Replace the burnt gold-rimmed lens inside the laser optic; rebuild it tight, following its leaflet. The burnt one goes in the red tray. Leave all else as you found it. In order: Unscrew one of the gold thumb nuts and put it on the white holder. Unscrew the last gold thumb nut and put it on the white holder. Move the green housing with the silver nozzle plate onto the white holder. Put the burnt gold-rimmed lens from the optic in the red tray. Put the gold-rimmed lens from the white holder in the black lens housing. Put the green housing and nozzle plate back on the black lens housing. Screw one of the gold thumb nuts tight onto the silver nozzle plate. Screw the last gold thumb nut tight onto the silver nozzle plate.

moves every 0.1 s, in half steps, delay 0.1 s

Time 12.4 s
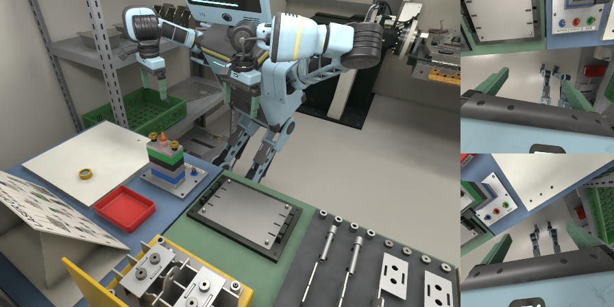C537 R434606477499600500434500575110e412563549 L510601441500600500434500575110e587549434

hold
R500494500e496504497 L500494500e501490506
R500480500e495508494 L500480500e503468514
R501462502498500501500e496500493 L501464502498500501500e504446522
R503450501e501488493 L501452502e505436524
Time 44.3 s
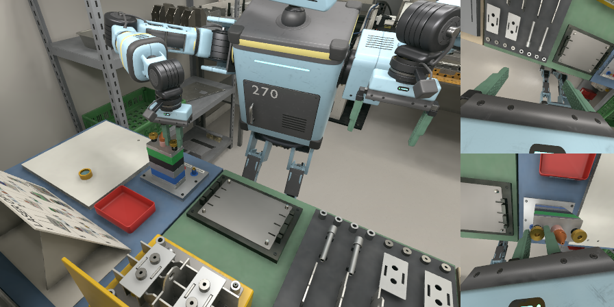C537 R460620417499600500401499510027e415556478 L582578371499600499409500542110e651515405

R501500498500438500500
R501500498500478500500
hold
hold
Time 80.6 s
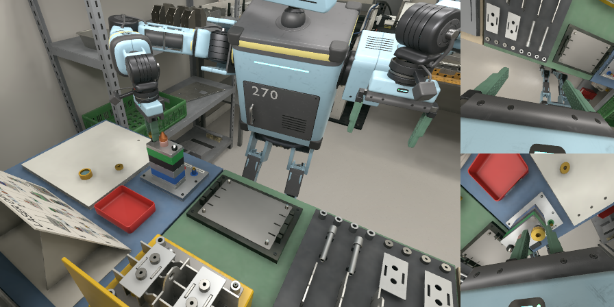C537 R442621428500600499453500588033e411561498 L582578371499600500409500542110e651516405

R499500502500610500500
R500500500500608500500
R500500500501608498500e500496500
R500500500501610498500
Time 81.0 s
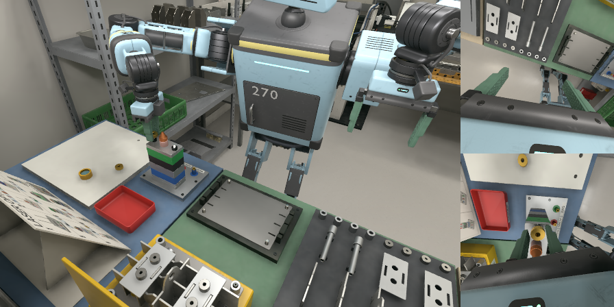C537 R442621428500600500533500594033e411561498 L582578371499600500409500542110e651516405

R500500500500610500500
R500500500500610500500e501496498
R500500500500610500500
R500500500500610500500
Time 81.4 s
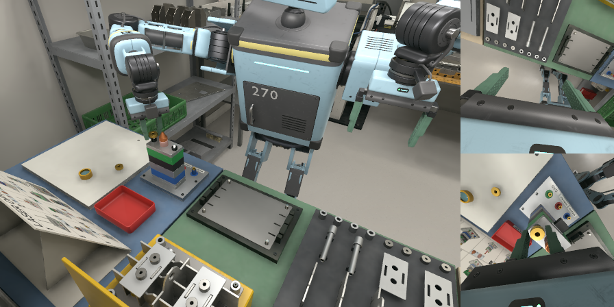C537 R442620428500600500592500538033e411560498 L582578371499600500409500542110e651516405

R500500500500608500500e501496498
R500500500500610500500
R500500500500610500500
R499502502501610498500e501496498
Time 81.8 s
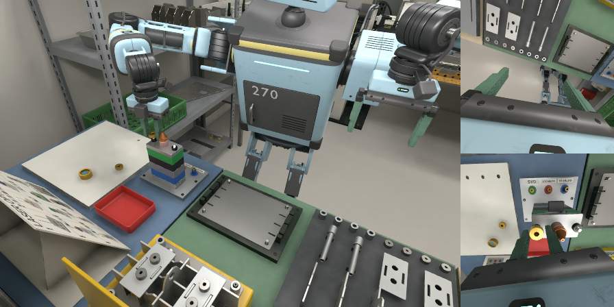C537 R442620428500600499590500457033e411559498 L582578371499600500409500542110e651516405

R500500500501608498500
R500498500500608500500
R500500500502610501500
R500500500500610500500e501492498
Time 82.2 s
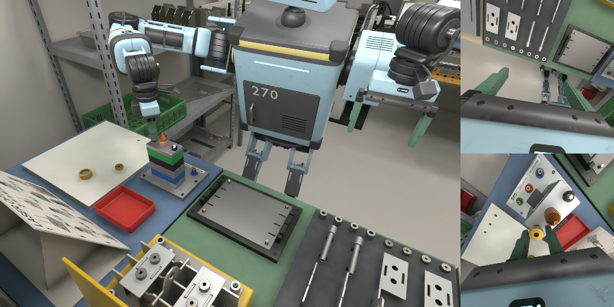C537 R442620428500600499529500404033e411559498 L582578371499600500409500542110e651516405

R500500500500610500500
R500500500500602500500
R500500500500562500500
R500500500500514500467
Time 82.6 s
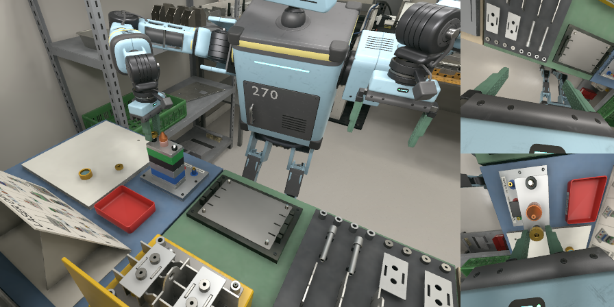C537 R442621428499600499455499411033e411558498 L582578371499600500409500542110e651516405

R500500500500458500500
R500500497500412500500e501498496
R500500497500392500500
R500500497498390499500
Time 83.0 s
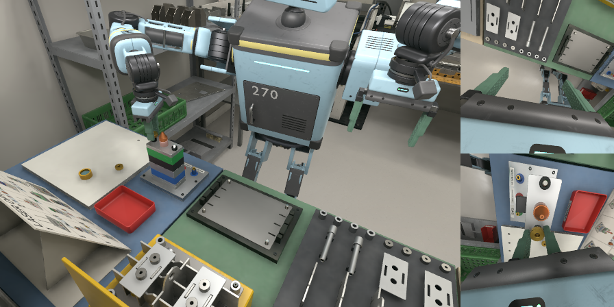C537 R442620428500600500493500400027e411559498 L582578372499600500409500542110e651516405

R500500497500390500500e499498502
R498500496499388502500
R498500496497388500500
R498500496498390499500
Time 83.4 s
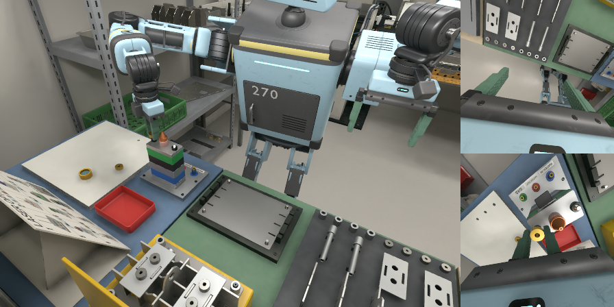C537 R442620428500600500570500428027e411559498 L582578372499600500409500542110e651516405

R499500494497390500500e500500500
R499500494497388500500
R501500496498388499500
R501500496498390499500e500500500
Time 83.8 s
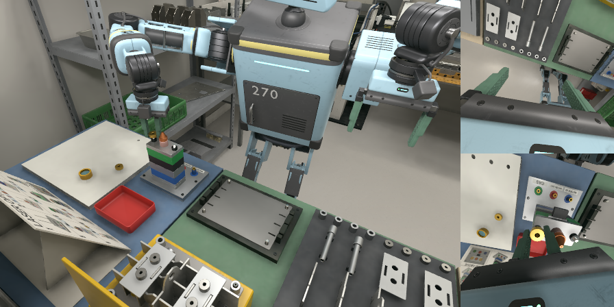C537 R442620428499600500600501503027e411560498 L582578372499600500409500542110e651516405

R501500496498390499500
R501500496498388499500
R501500496498388499500
R501500496498388499500e500500500
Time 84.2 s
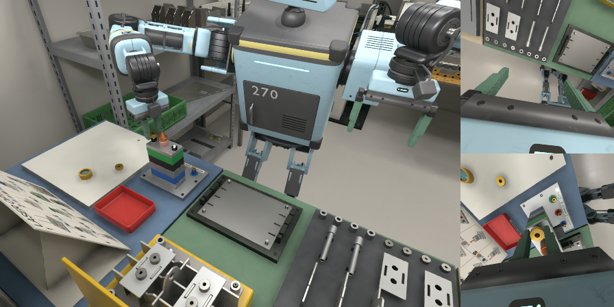C537 R442620428499600500565500576027e411560498 L582578372499600500409500542110e651516405

R501498496498390499500
R501498496498390499500
R501498496498388499500e501496498
R501496496500388500500
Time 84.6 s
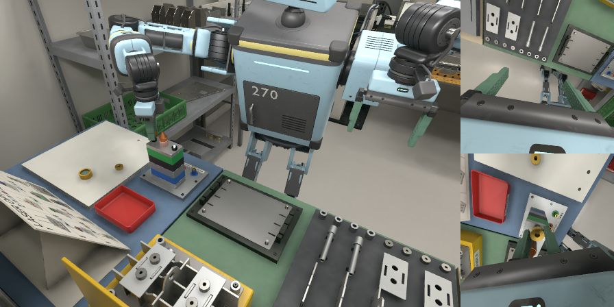C537 R442620428499600500487500599027e411561498 L582578372499600500409500542110e651516405

R502496497500390500500
R501498498498390499500
R501498498498390499500
R501498498500390500500e499498502
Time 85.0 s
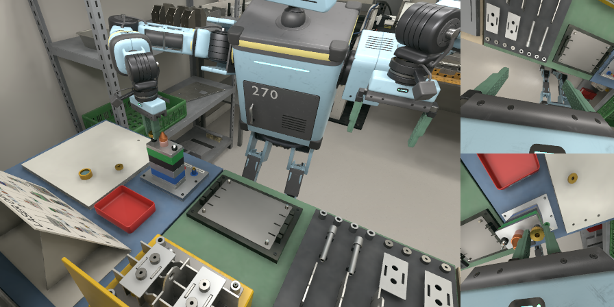C537 R442620428500600500418500557027e411561498 L582578371499600500409500542110e651516405

R501498498500390500500
R498498499499398502500
R500500500499436502500
R500500500500478500500
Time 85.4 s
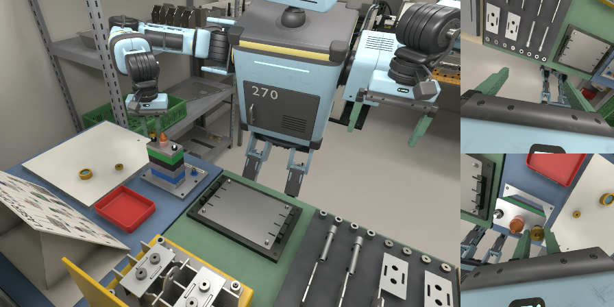C537 R442619428499600499401499484027e411562498 L582578371499600500409500542110e651516405

hold
hold
R500494500500500500507
R500486500500502500500
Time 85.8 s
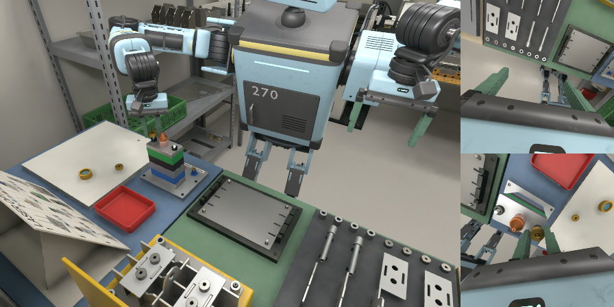C537 R442619428500600500402500480027e411562498 L582578371499600500409500542110e651516405

R500476500500508500500e502486501
R497472500500514500500e501486506
R489482504500522500500e501492508
R479498507500530500500
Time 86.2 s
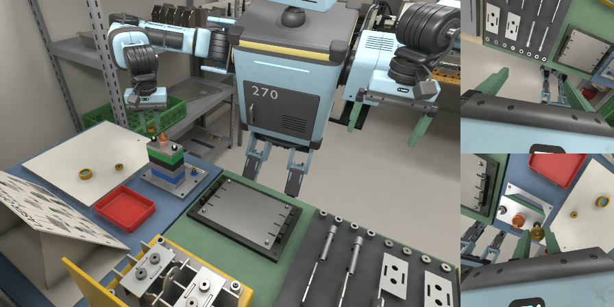C537 R441614428500600499401499488027e411560498 L582578371499600500409500542110e651516405

R467512510500536500500
R456524514500542500500
R446532517500550500500
R439538516500556500500
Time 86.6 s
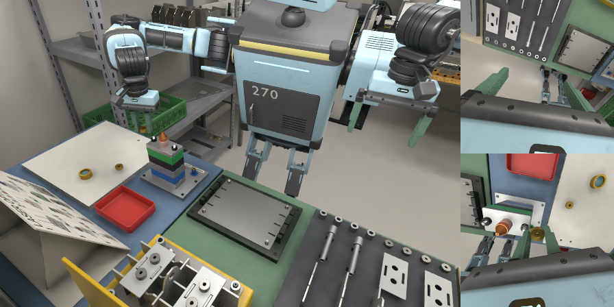C537 R433618430500600499401500517027e411562503 L582578371499600500409500542110e651516405

R434540520500560500500
R430542522500564500500
R428544520500566500500
R428544520500566500500
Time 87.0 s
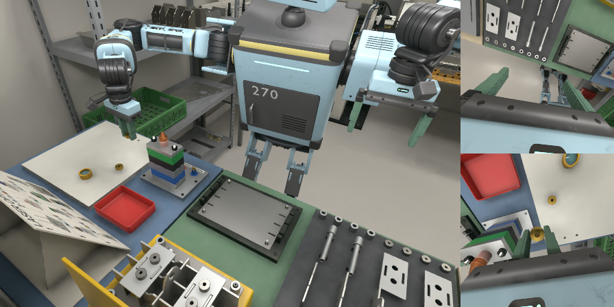C537 R419627435500600500420500561027e411567510 L582578371499600500409500542110e651516405

R428542520500566500500
R430542522500566500500
R431544520499564502500e501506511
R437548519499564502500e500504503
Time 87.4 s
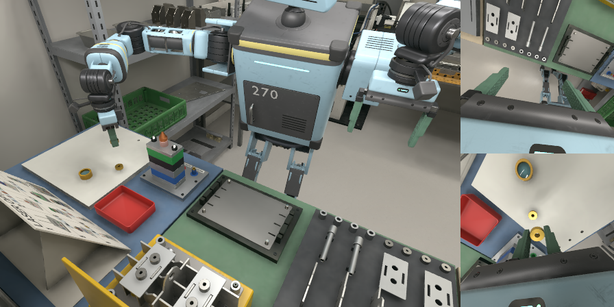C537 R403637439500600500460500592027e411570515 L582578371499600500409500542110e651516405

R449552513500564500500
R463558512500562500500
R477554507499554502500
R488550503500544500500
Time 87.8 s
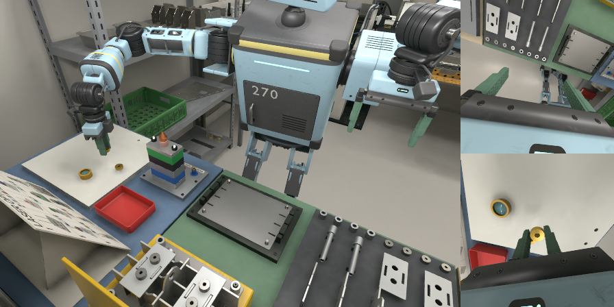C537 R393649442500600500507500600027e411572514 L582578371499600500409500542110e651516405

R494542501500534500500
R500536500500526500500
R502528501500514500500
R500522500500506500500
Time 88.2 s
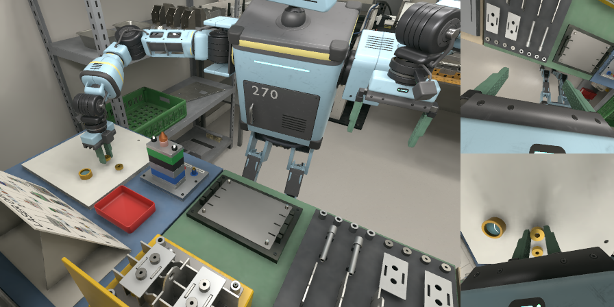C537 R392658443500600500530500595027e411574512 L582578371499600500409500542110e651516405

R500518500
R500514500
hold
hold
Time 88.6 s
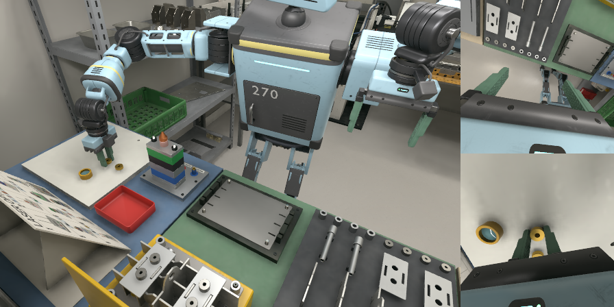C537 R392661443500600500532500595027e410575511 L582578371499600500409500542110e651516405

hold
R500504500500500500512
hold
hold
hold
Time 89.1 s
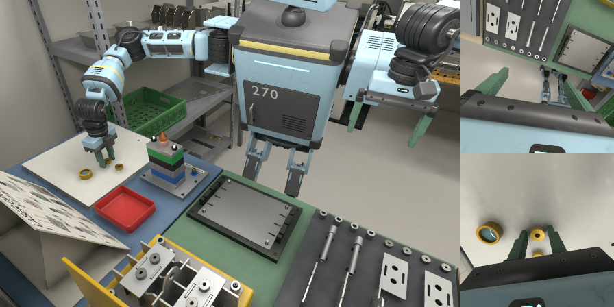C537 R392661443500600500532500595039e410575510 L582578371499600500409500542110e651516405

R500498500
R500490500
R500474500500498500500
R500458500500494500500
R500440500500484500500
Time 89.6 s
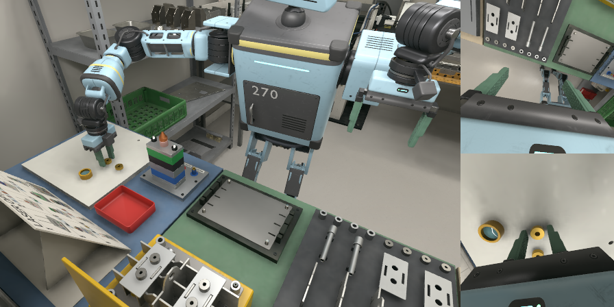C537 R392658443500600500531500595039e411574511 L582578371499600500409500542110e651516405

R500424500500474500500
R508412496500464500540
R521404493500456500540e502478514
R538406487500452500540e501476506
